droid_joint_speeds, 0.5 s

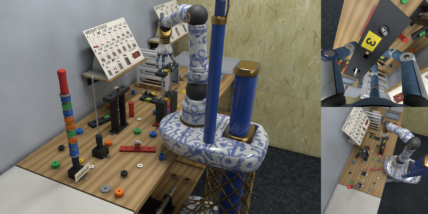R joints 75 -2 38 115 1 65 -40, 337 -206 336, 2 -2 -100, 100 4 2, 52, tips 0 -48 147, 17 17 145, -26 15 145. Torso joints 586. Base. Camera -384 1286 955, 40 -79 -46, -90 -45 0

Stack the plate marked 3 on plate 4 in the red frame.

[-0.02, 0.08, 0.00, 0.11, -0.04, -0.16, 0.04, 0.74, 0.000, 0.000, 0.000, 0.000, 0.000, 0.000, 0.000, 0.000, 0.000, 0.000, 0.000, 0.000, 0.000]
